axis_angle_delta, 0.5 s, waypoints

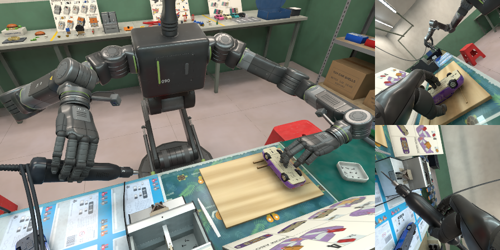R 559 -333 969, 46 -46 -76, 86 46 24, 35, tips 18 21 124, 20 71 125, 4 71 125, -12 70 121, -28 68 109. L 567 260 797, 3 -50 -87, 0 87 -50, 48, tips 15 -16 124, 24 -78 125, 7 -79 125, -10 -40 66, -22 -39 60. Base. Camera 907 -180 1312, -76 22 -61, 29 96 -2

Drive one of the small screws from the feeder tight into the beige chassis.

right position: 2.6 4.7 5.2; rotation: -0.70 -0.48 0.53 22.0; gripper: 2.0; thumb: -0.3 3.7 -1.4; index: 0.0 -2.1 -0.6; middle: 0.0 -1.0 -0.3; ring: 0.0 -0.4 -0.1; little: 0.1 -0.1 0.0
left position: -0.2 0.1 -1.5; rotation: 0.91 0.42 0.04 2.4; gripper: 3.3; thumb: 0.0 0.0 0.0; index: 0.0 0.0 0.0; middle: 0.0 1.5 -0.2; ring: 0.0 0.1 0.0; little: 0.1 0.0 0.0
base: 0.0 0.0 0.0
